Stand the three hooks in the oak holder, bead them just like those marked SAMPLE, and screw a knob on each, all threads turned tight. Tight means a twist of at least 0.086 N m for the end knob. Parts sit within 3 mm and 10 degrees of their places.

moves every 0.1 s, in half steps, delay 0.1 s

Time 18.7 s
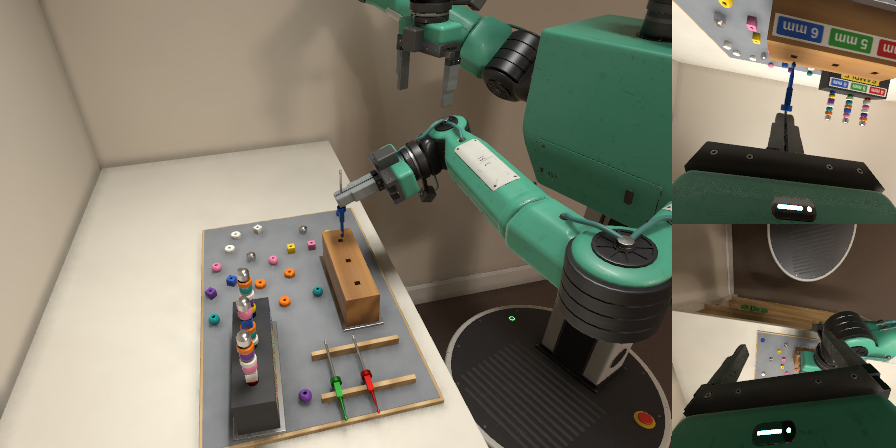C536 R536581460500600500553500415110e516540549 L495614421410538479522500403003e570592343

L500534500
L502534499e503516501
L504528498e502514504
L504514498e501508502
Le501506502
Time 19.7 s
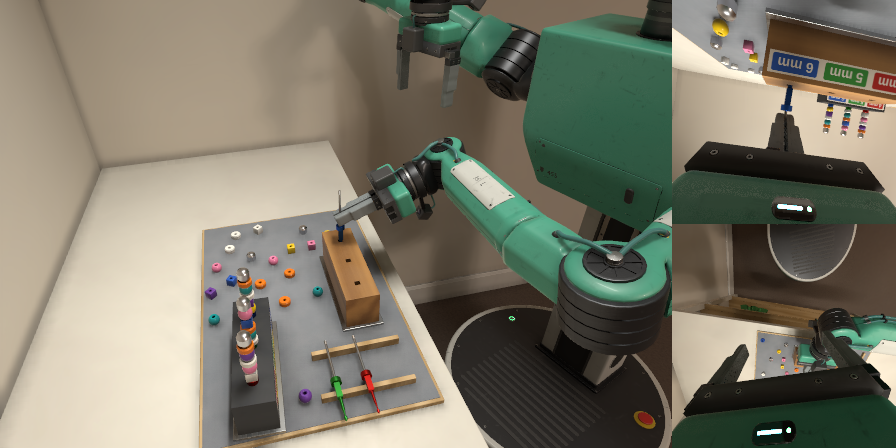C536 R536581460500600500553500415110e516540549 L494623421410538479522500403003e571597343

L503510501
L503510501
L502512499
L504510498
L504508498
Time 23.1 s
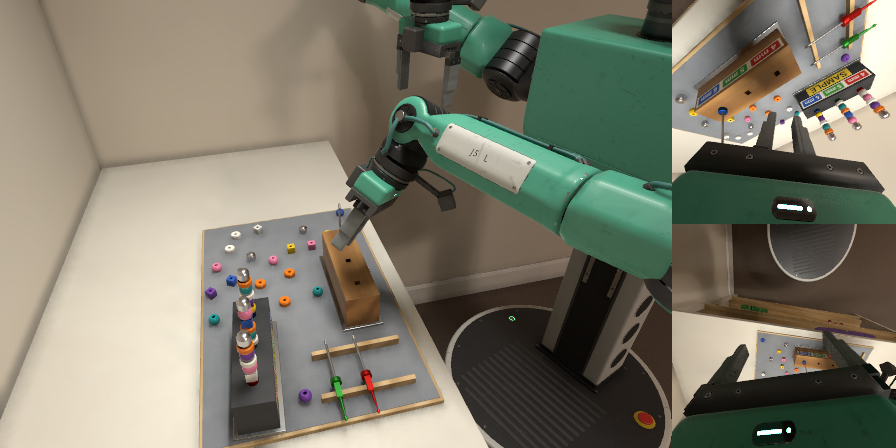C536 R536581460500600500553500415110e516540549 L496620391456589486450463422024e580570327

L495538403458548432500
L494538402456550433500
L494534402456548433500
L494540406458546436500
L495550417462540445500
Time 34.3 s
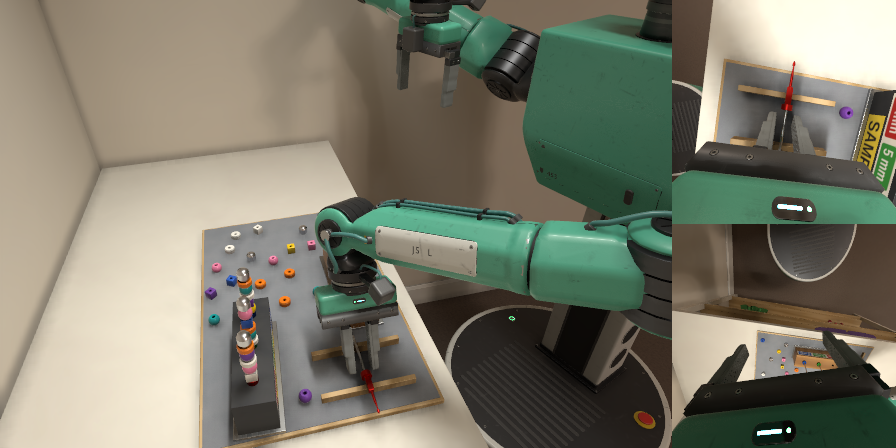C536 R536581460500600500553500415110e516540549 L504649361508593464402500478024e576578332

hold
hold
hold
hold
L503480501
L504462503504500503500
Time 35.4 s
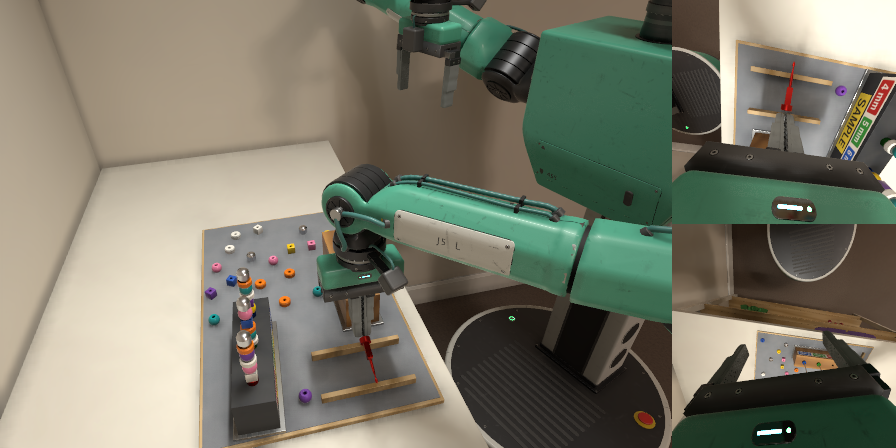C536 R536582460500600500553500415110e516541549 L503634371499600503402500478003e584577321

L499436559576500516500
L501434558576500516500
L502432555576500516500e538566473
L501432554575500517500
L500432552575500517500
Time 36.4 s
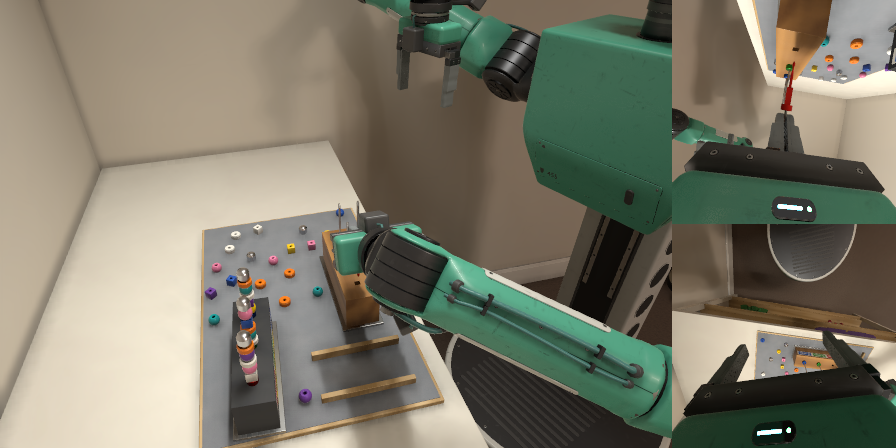C536 R536581460500600500553500415110e516540549 L503611394480538590402500478003e599613315

hold
hold
hold
L504510503501500502500
L502522504
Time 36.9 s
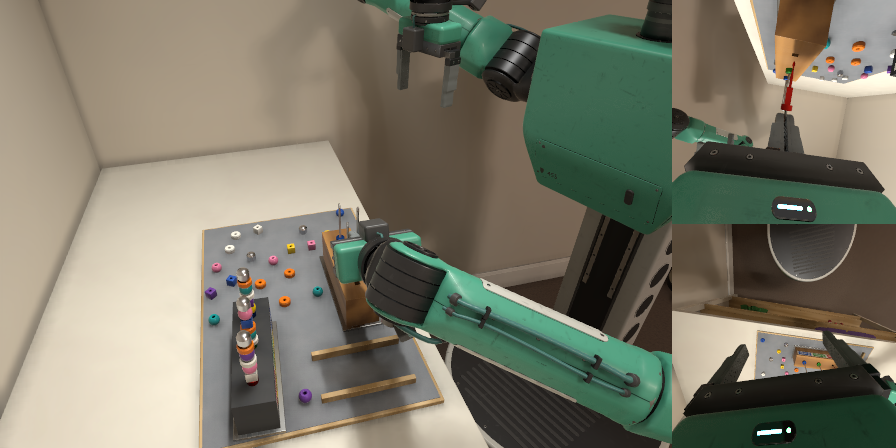C536 R536581460500600500553500415110e516540549 L502613394479538590402500478003e600613315

L502532504503500501500
L503534501
L503534501
L502528499
L502516499
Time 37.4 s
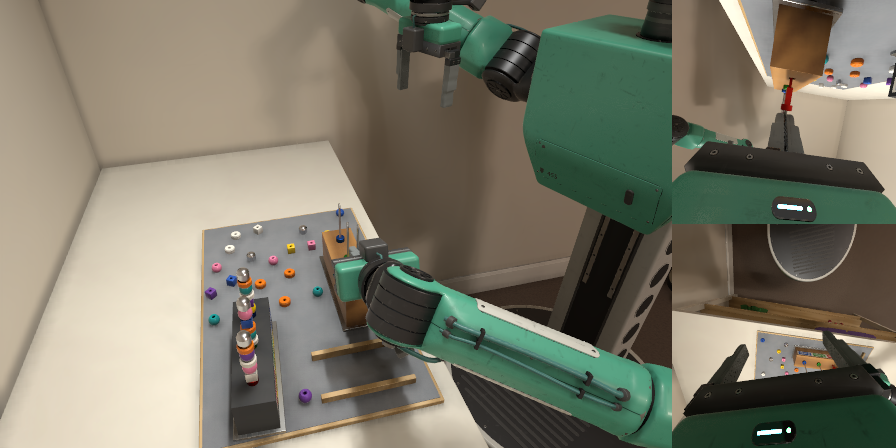C536 R536581460500600500553500415110e516540549 L502622395479536591402500478003e601619317

hold
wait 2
L503500501
L503504501
L502508499
L502510499
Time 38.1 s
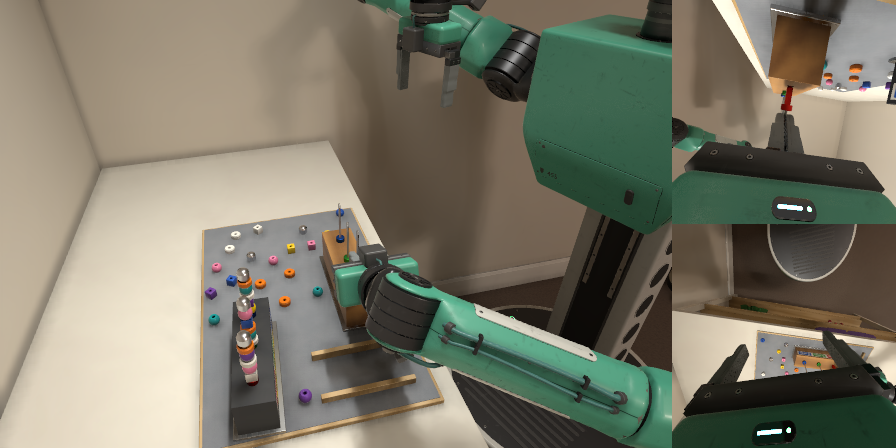C536 R536581460500600500553500415110e516540549 L502624395479536591402500478003e601620318

L502514499
L502520499
L502500499500500500500
L502498499497500499500
hold
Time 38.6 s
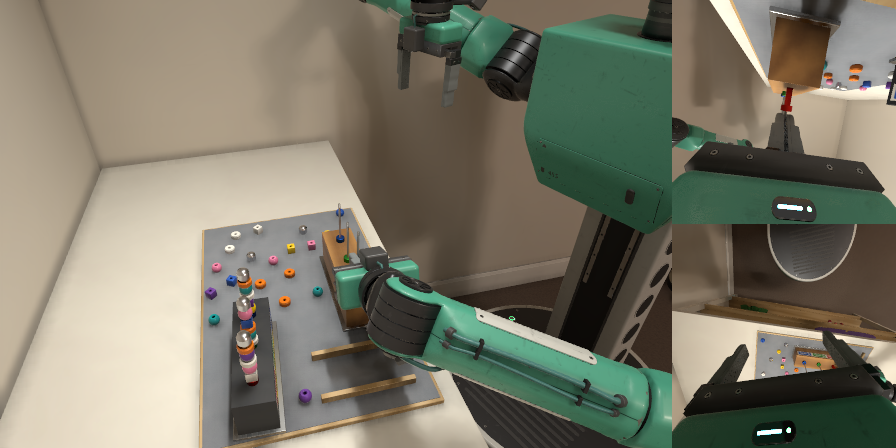C536 R536581460500600500553500415110e516540549 L503624395479535591402499478003e602621318

hold
hold
hold
L502500499
L502504499499500498500
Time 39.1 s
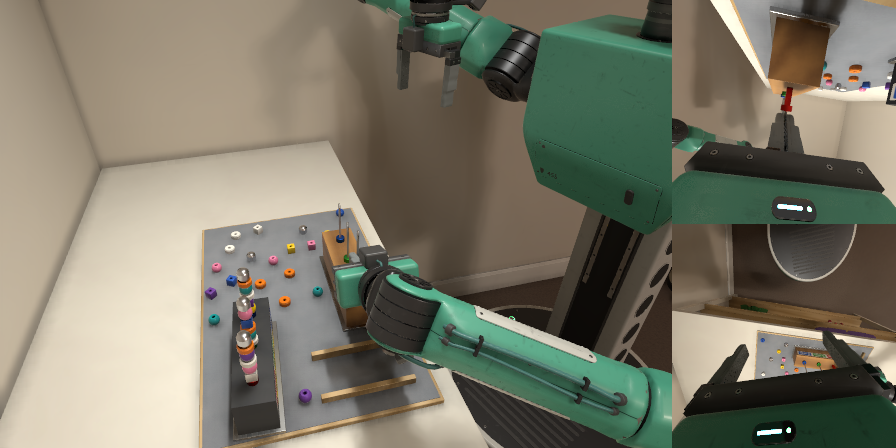C536 R536581460500600500553500415110e516540549 L502624395479536591402499478003e601621318

L503508501
L503512501
L503510501
L503510501
L503510501
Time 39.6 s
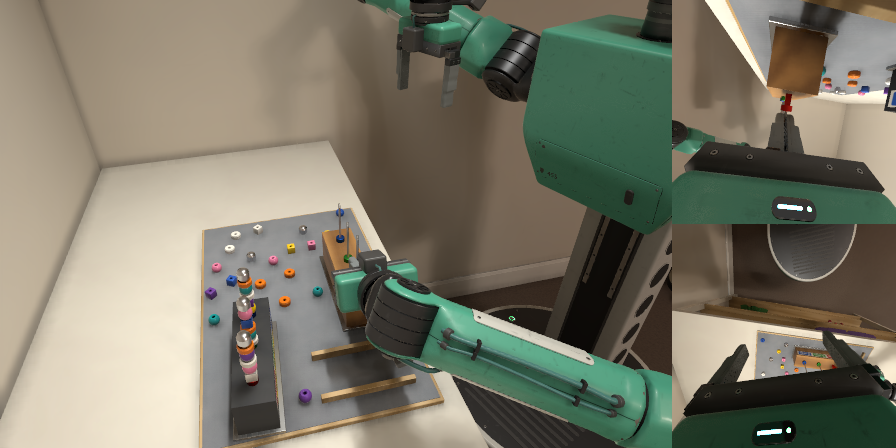C536 R536581460500600500553500415110e516540549 L502626395480537591402500478003e602621318

L503510501
L503510501
L503510501
L503510501
L503508501
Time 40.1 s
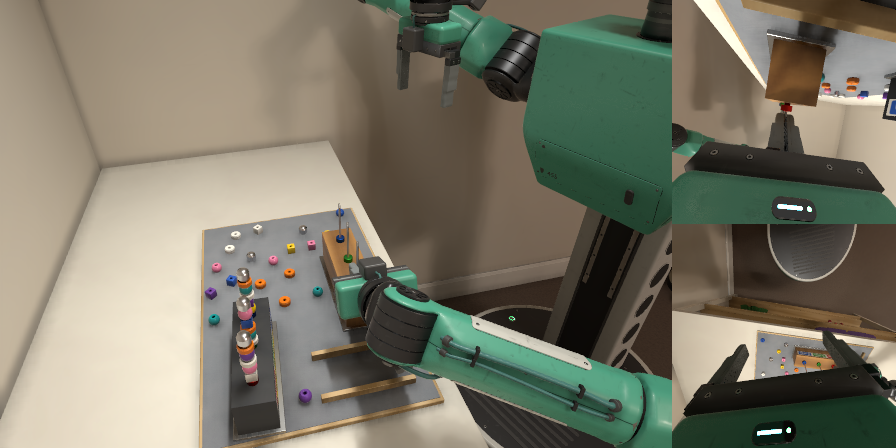C536 R536581460500600500553500415110e516540549 L502629395479537591402500478003e602623319

hold
hold
hold
L502498499
hold
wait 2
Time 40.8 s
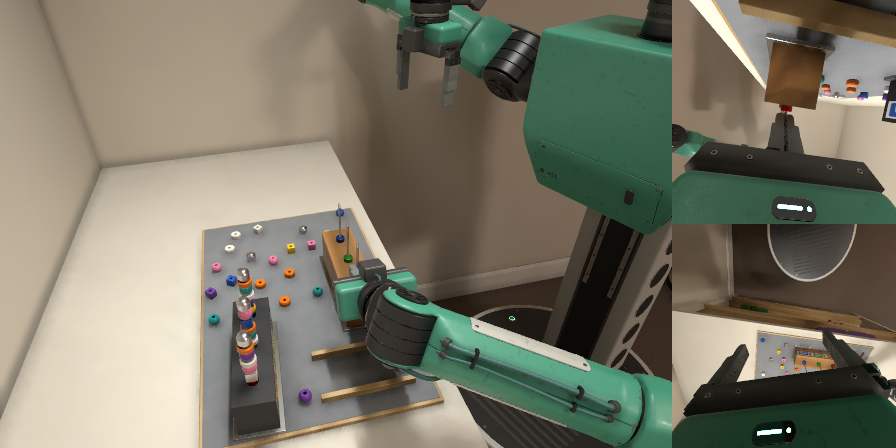C536 R536582460500600500553500415110e516540549 L502630395480537591402500478003e602623319

R490508498500506500460 L503498501501500502518
R471520497500514500460 L504498498
R442542497500524500460 L504492486500500500500
R419558495500534500460 L507478474
R401570493500542500462e488536507 L509442470
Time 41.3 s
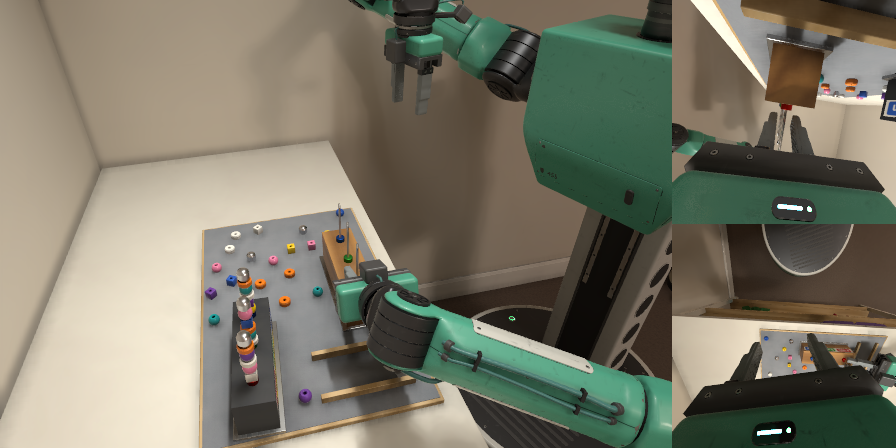C536 R525590459501600500539500408047e514546550 L503628392479537591402500478021e603623318

R393576493501546502500e487528498 L509404475
R393576493499546503500 L507378487
R391576494499546503500 L504368495e476432485
R390578492499546503500 L504362500e474426489
R392576491501546502500 L512366498496496497500e482426487
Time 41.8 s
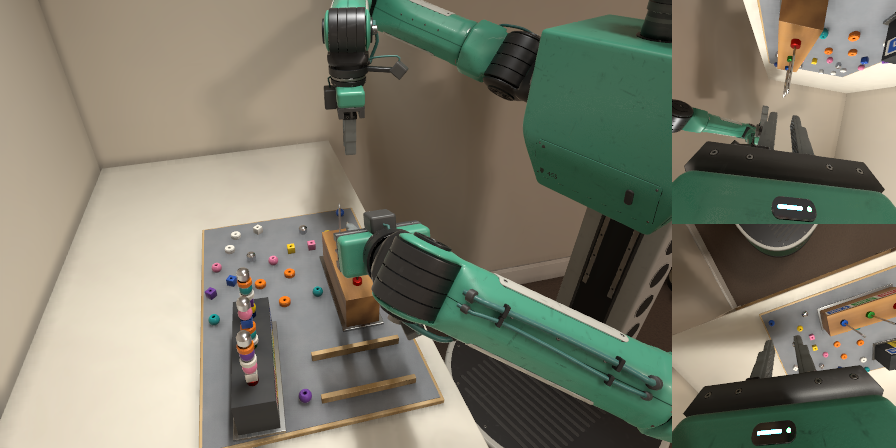C536 R496610457501600500498500400029e510553549 L504598389479537591403500478021e600607313

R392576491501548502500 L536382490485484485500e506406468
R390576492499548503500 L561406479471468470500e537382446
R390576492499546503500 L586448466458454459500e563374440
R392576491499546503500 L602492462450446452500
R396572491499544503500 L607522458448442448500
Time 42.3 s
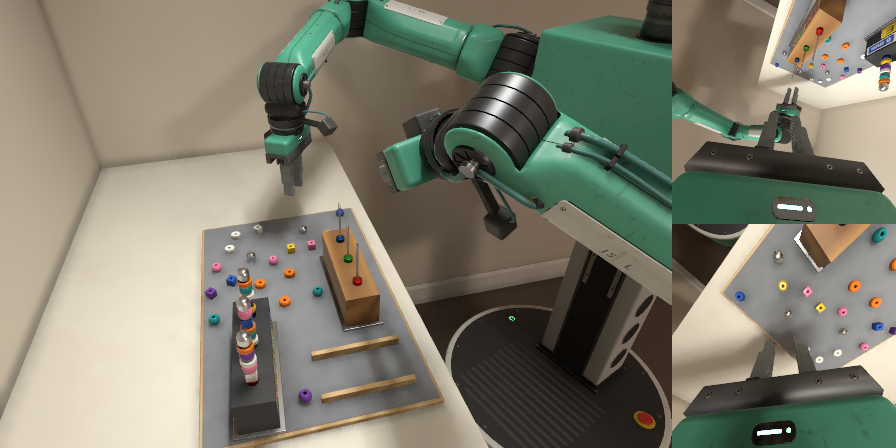C536 R468630455501600501457501409029e503558538 L520580383469567567417515447021e610578301

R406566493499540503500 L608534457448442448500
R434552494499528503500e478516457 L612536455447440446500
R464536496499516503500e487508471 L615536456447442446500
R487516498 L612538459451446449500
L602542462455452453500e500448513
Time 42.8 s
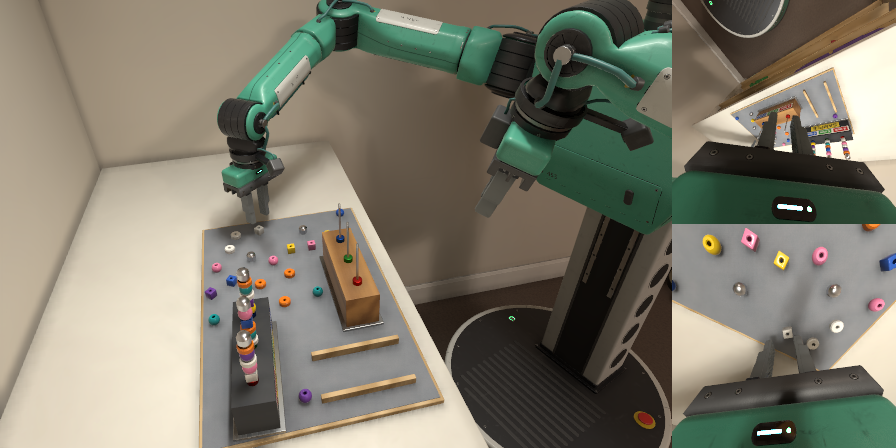C536 R453643454501600501439501421029e499562530 L548589372487598515463509407021e620555299

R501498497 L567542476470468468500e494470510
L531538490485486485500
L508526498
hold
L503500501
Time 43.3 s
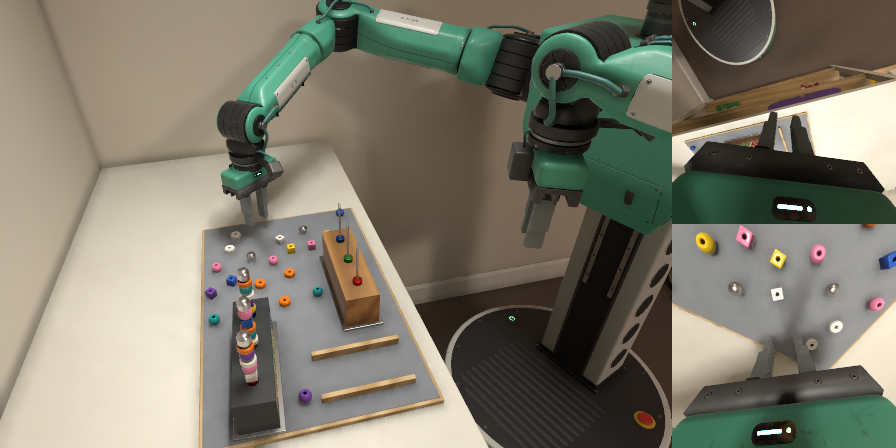C536 R452643453500600501439501421029e498562530 L557597369500600500478500402021e620552300

hold
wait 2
R511486494
R521478484
R547482464
R567496447
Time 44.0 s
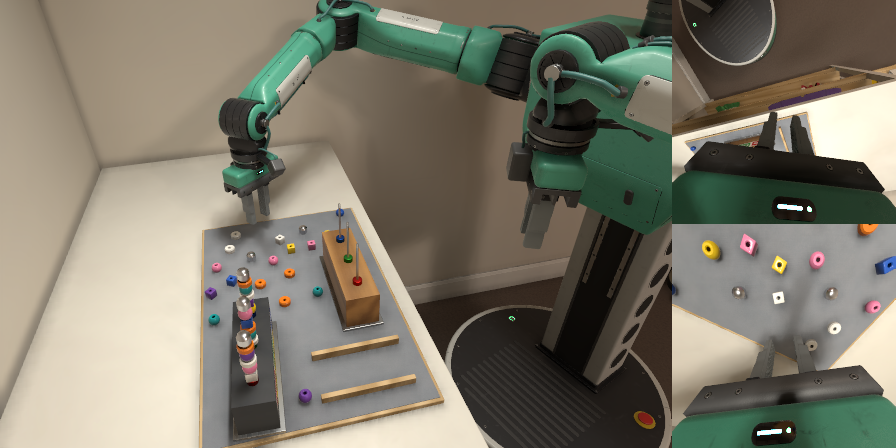C536 R455641451500600500439500421029e499560529 L557597369500600500478500402021e619552300

R559508453
R537514472
R515510490
R505504497
hold
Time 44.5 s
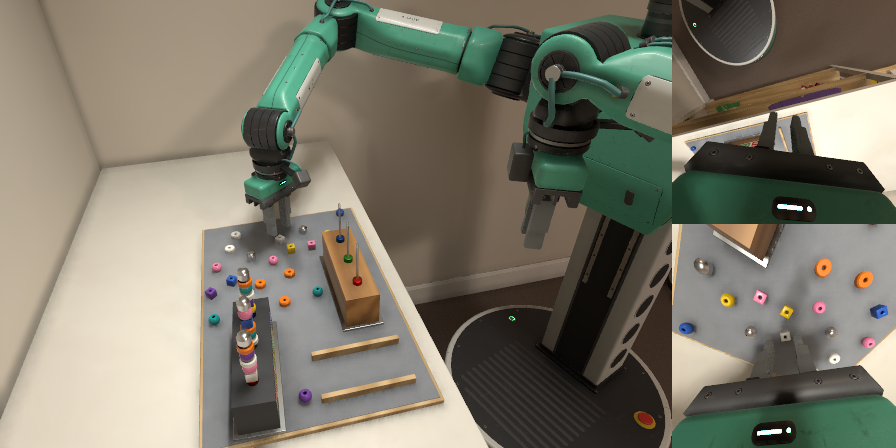C536 R465643443500600501439501421029e497560526 L557597369500600500478500402021e619552300

hold
R502512499
R502528499
R502536499
R502530499498500501500
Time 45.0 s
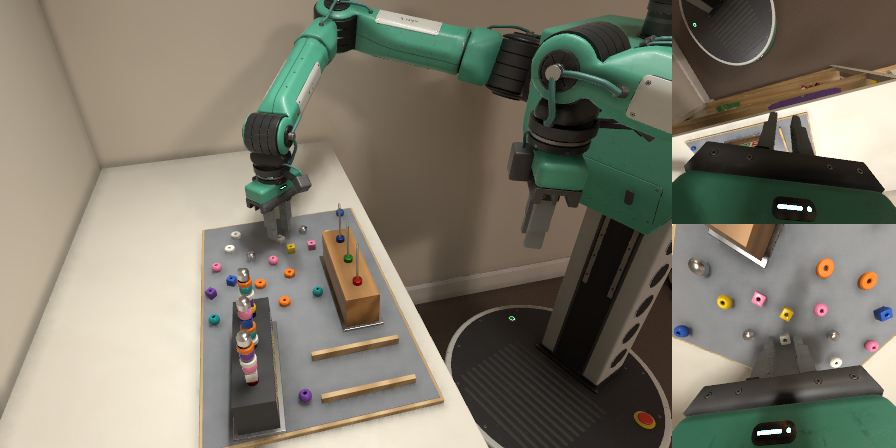C536 R465647443500600501439501421029e497563525 L557597369500600500478500402021e619552300

R502516499
R503504501
hold
R503498501500500500482
hold
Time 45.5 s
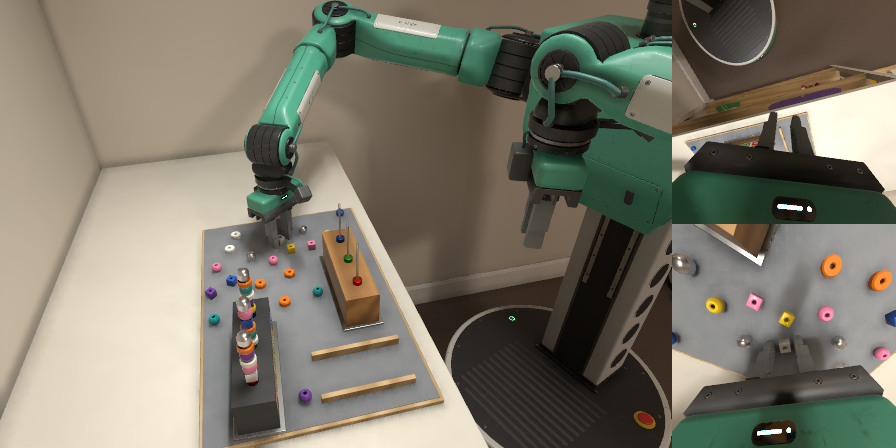C536 R465651443500600500439500421027e497564525 L557597369500600500478500402021e619552300

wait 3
R502496499500500500496
R502496499500500500505
hold
hold
R503484501e500490496
R504466498e502480495
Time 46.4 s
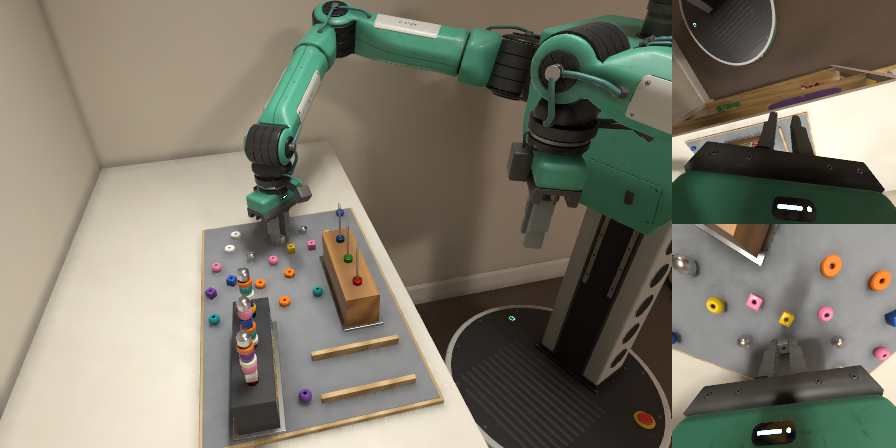C536 R465650443500600500439500421015e497563525 L557597369500600500478500402021e619552300

R510434488500494500500
R521414475500488500500
R538408453500476500500
R555416433500466500500
R565428416500458500500e492462437
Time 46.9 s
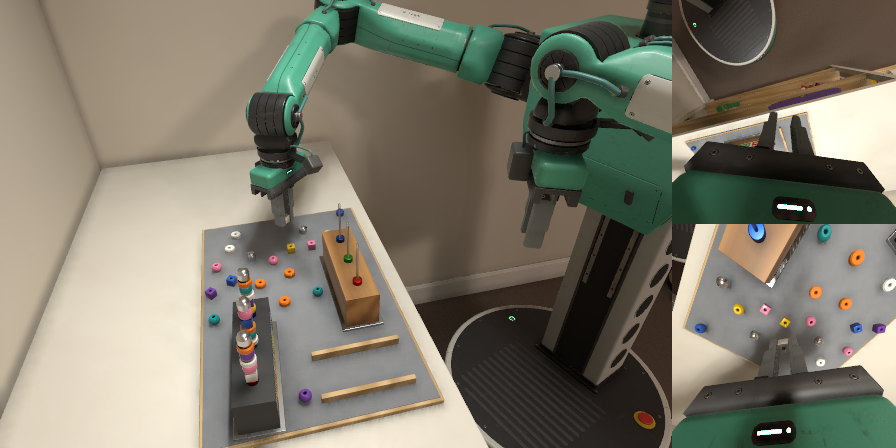C536 R472630434500600500453500412015e497555522 L557597369500600500478500402021e619552300

R570440409502456499500
R572446408500454500500
R573448407500454500500
R573448410500454500500e500470414
R572448408500454500500
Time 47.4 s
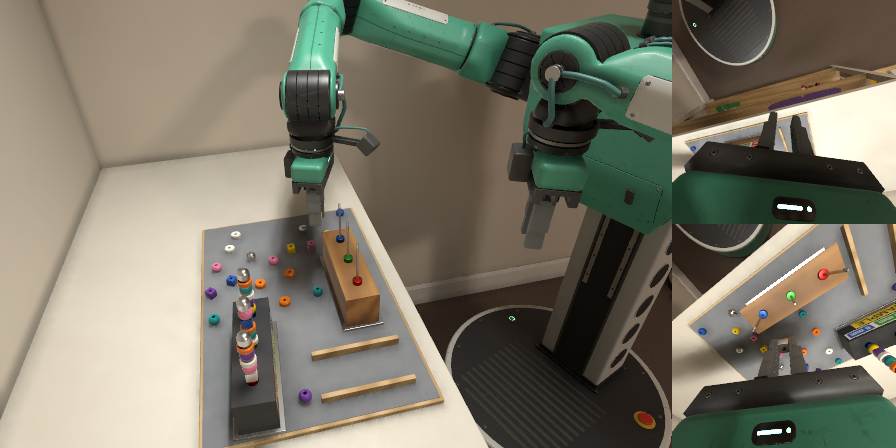C536 R491616410500600501492501400015e496546502 L557597369500600500478500402021e619552300

R567450413500456500500
R560456425499462498500
R543476448497474499500
R524496472498484501500
R511502490
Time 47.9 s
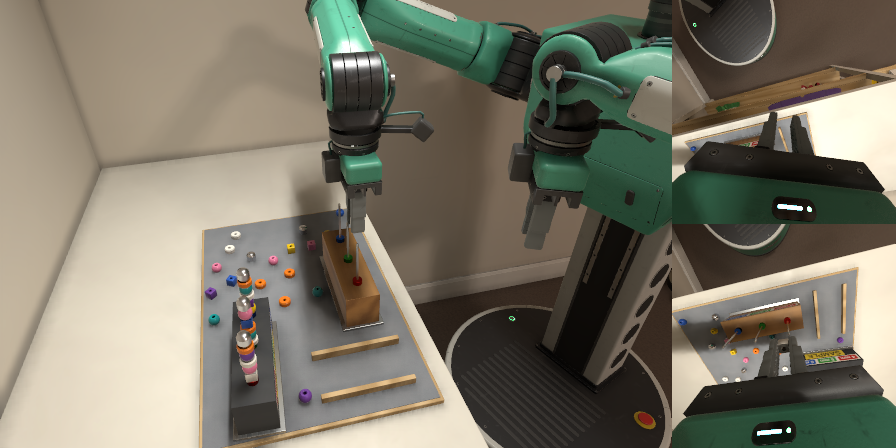C536 R504608394500600500522500402015e498543486 L557597369500600500478500402021e619552300

hold
hold
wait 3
R499500503
hold
hold
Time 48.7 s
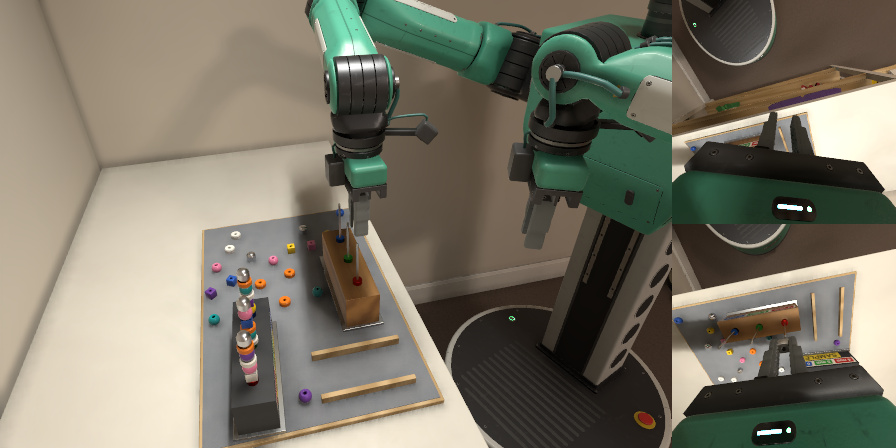C536 R504608393500600500522500402015e498543486 L557597369500600500478500402021e619552300

R501498502
hold
R501500502
R502510499500498500500
R501522497500496500500e499506489
R501530497
R502534499500498500500
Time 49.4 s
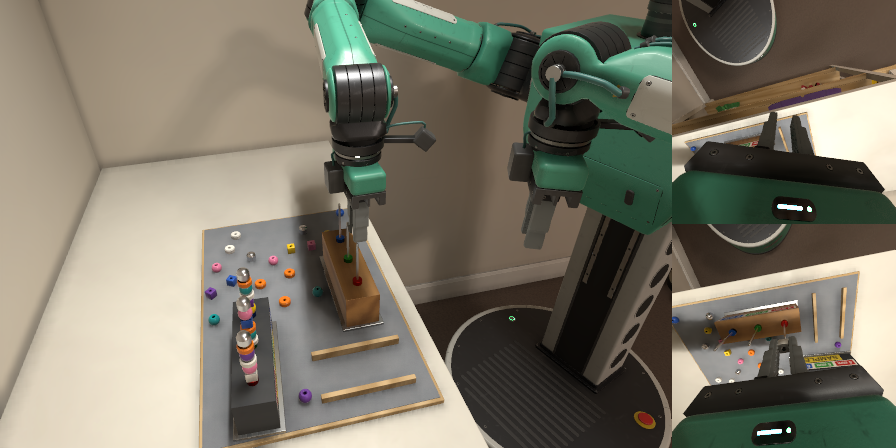C536 R503612393500600500524500403015e497544485 L557597369500600500478500402021e619552300

R504550503
R503566501
R503576501
R501574502
R501546502
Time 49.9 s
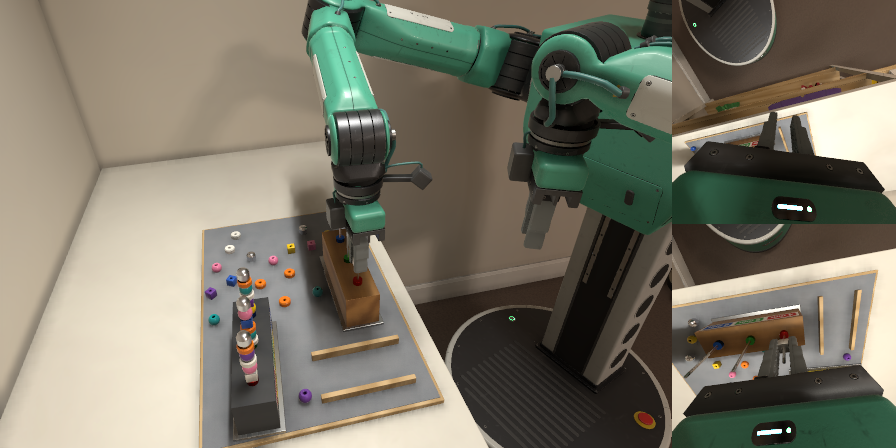C536 R503629393500600501524500403015e495552483 L557597369500600500478500402021e619552300

hold
hold
hold
hold
hold
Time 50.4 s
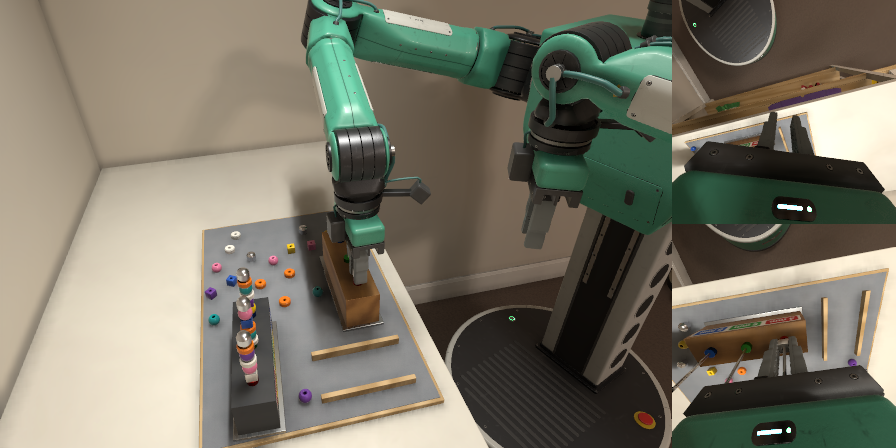C536 R503632393500600500524500403015e495553483 L557597369500600500478500402021e619552300

R501498502500500500512
hold
hold
hold
R503490501
R503474501e504486498
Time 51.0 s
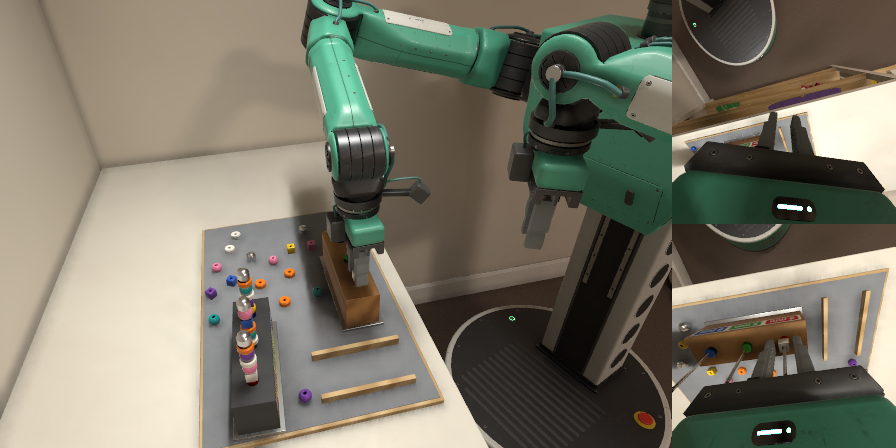C536 R503631393500600500524500403027e495553483 L557597369500600500478500402021e619552300

R503444501e508472503
R501410502e511460508
R491398509500500500507e512460519
R473408526e509468529
R452456546e500494543
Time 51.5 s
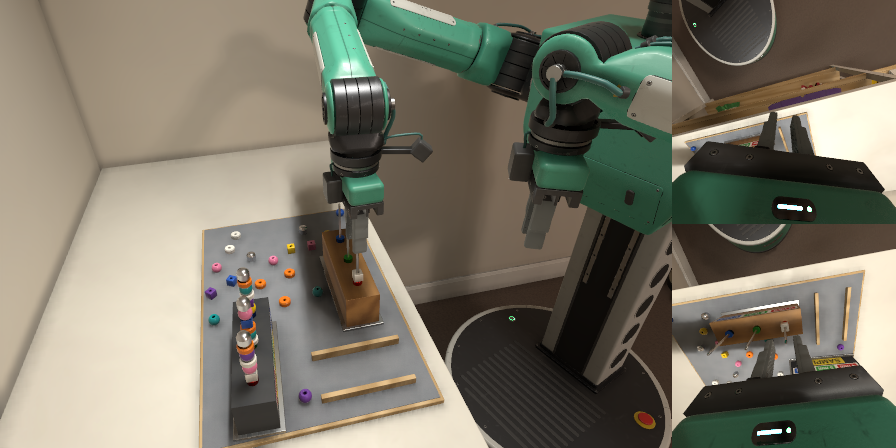C536 R501611395500600500524500403034e497544487 L557597369500600500478500402021e619552300

R431518561e490522555
R420566571e485544562
R416582573e486550559
R420578571e489548553
R420578571e492548549
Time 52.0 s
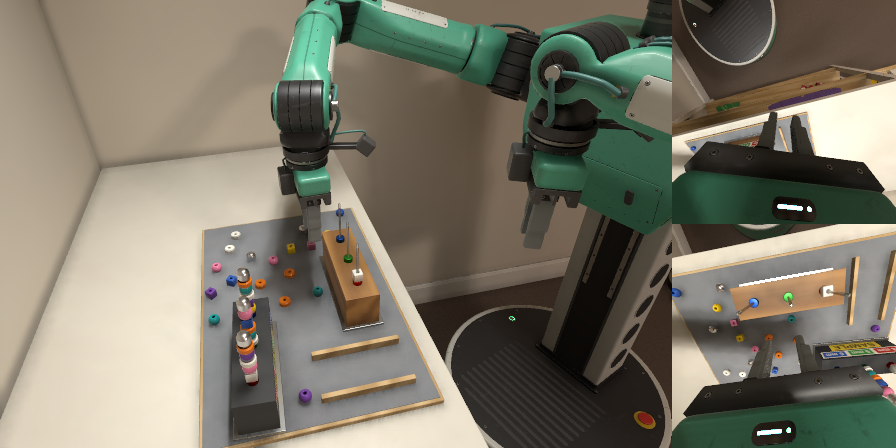C536 R481624412501600500524500403034e494553503 L557597369500600500478500402021e619552300

R424574569e495546541
R426572566e496544536
R441560551e497536524
R465544532e497522506
R487526514e497514499
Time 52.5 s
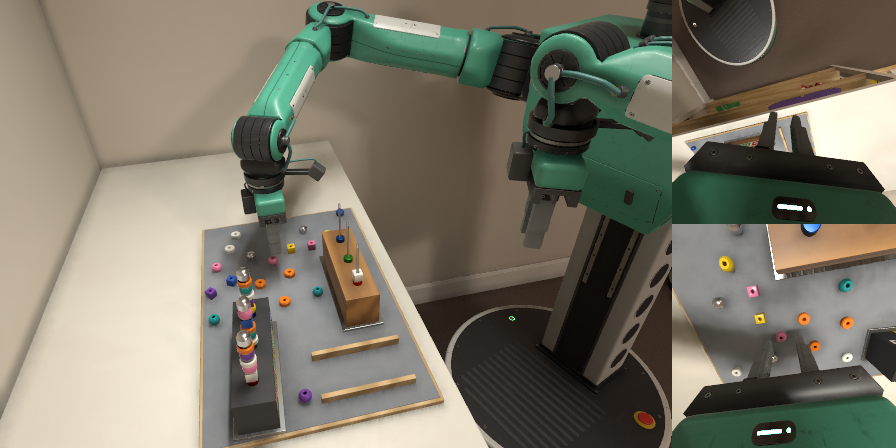C536 R464642426501600500524500403034e493562511 L557597369500600500478500402021e619552300

R497510504
hold
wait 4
R504496498
hold
hold
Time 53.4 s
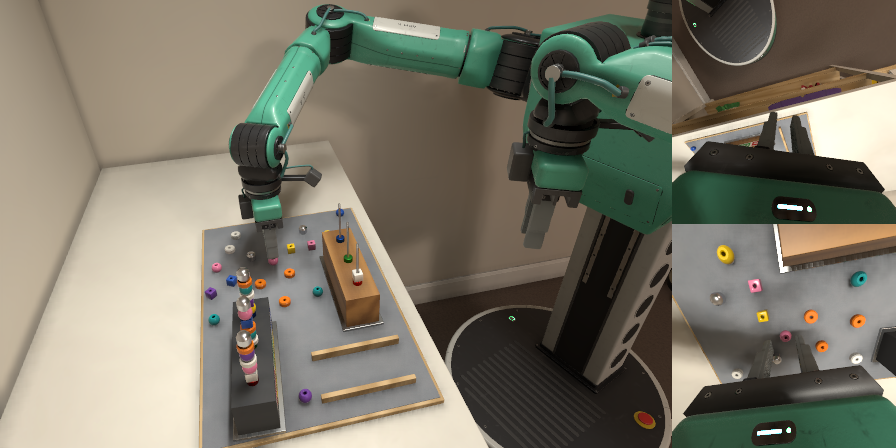C536 R463643426501600500524500403034e493563511 L557597369500600500478500402021e619552300

hold
R504512498
R504528498
R502536499501500502500
R502532499
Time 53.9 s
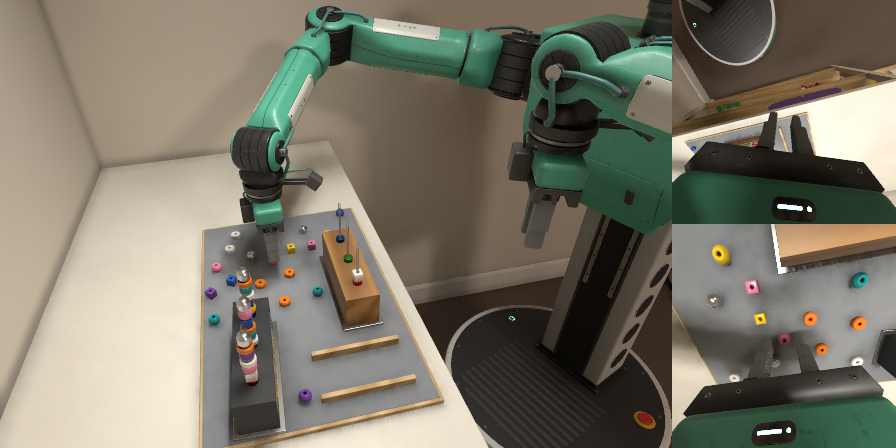C536 R464647426501600500524500403034e493565510 L557597369500600500478500402021e619552300

R502518499
hold
R503498501
R503496501500500500481
hold
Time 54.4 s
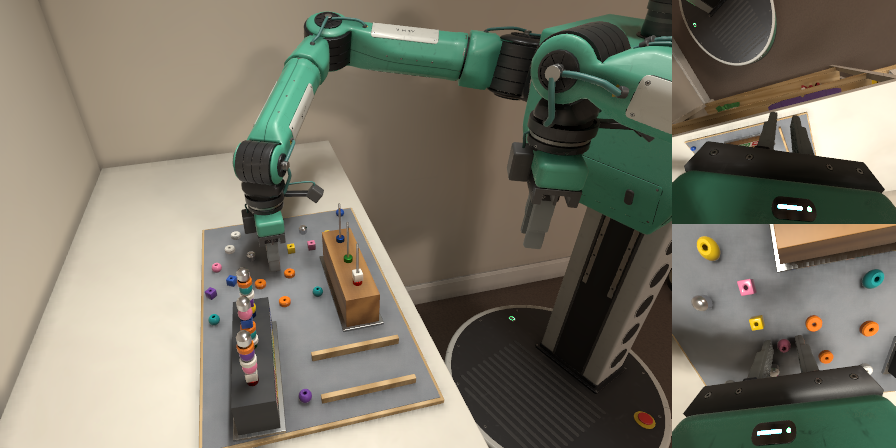C536 R464651426500600500524500403032e492566510 L557597369500600500478500402021e619552300

hold
hold
hold
R503498501498500501495
hold
R502498499500500500500
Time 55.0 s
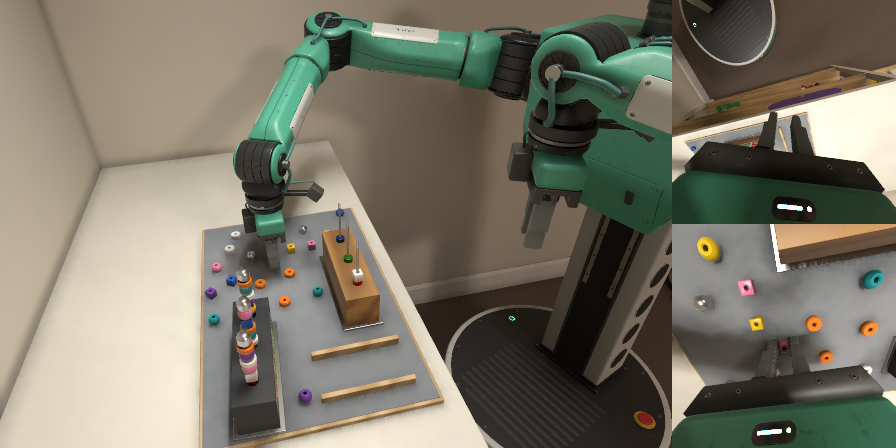C536 R464650426500600500524500403019e493566510 L557597369500600500478500402021e619552300

hold
hold
R503482501
R506464499
R519436485
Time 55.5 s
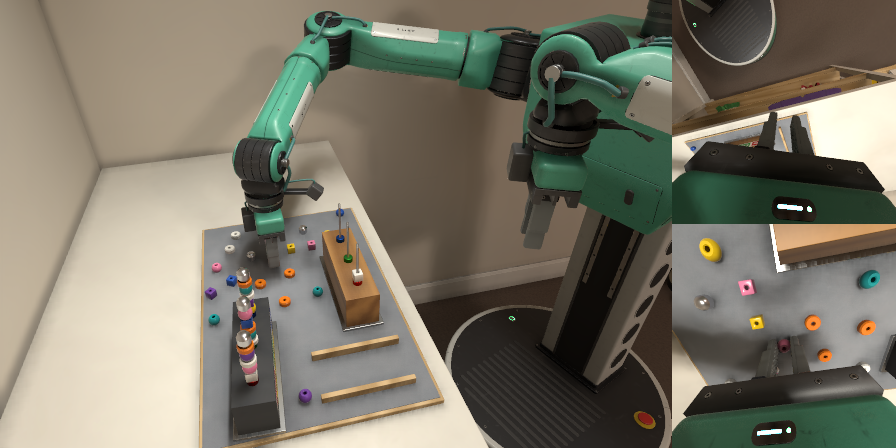C536 R464647426500600500524500403019e493565510 L557597369500600500478500402021e619552300

R537418472e504462486
R560412451e504454469
R576422438e503458458
R584428431e503462449
R585428430e505460445
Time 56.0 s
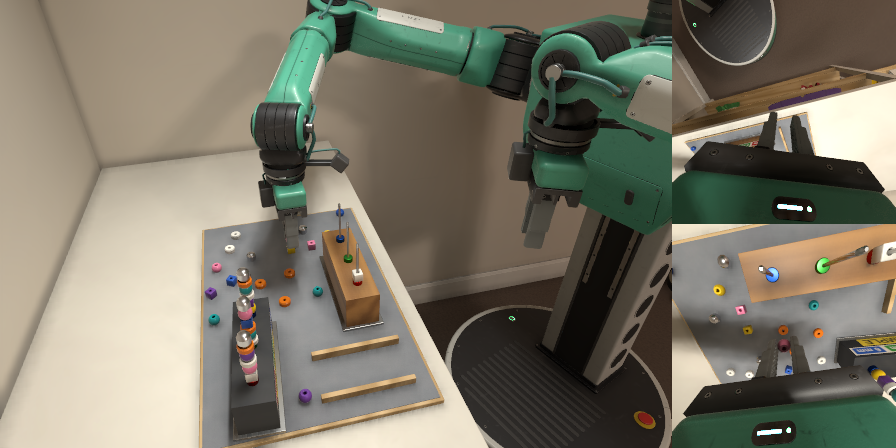C536 R479627413500600500524500403019e494554504 L557597369500600500478500402021e619552300

R587428429e507462440
R584428431499500498500e510460438
R578432434
R571440442
R551464460
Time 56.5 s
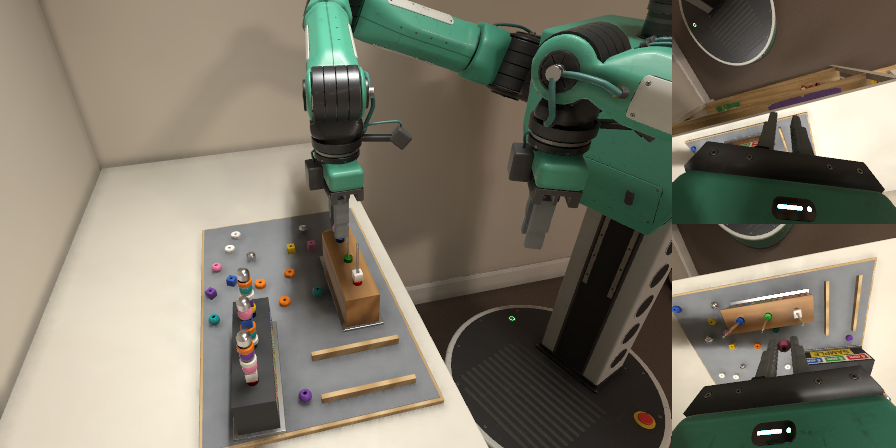C536 R500610396500600500524500403019e497544489 L557597369500600500478500402021e619552301

R529488478
R512500493
R504500500
hold
hold
hold
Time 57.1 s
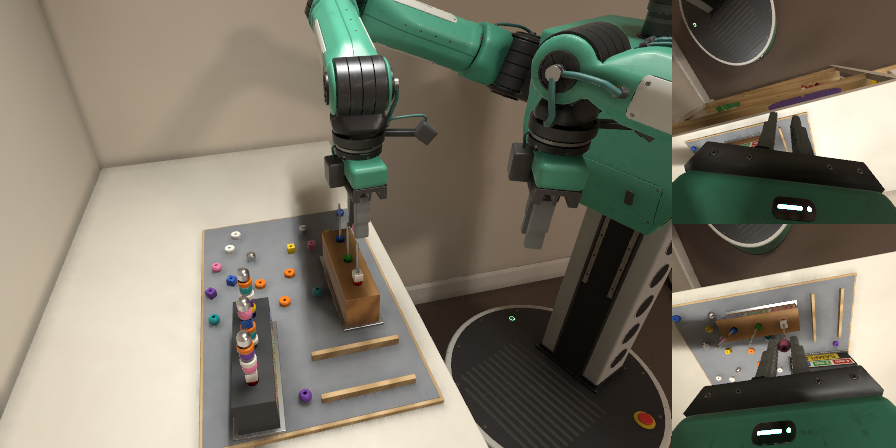C536 R504608393500600500524500403019e498543485 L557597369500600500478500402021e619552300

hold
R499500503
hold
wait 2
R501510502
R503522501
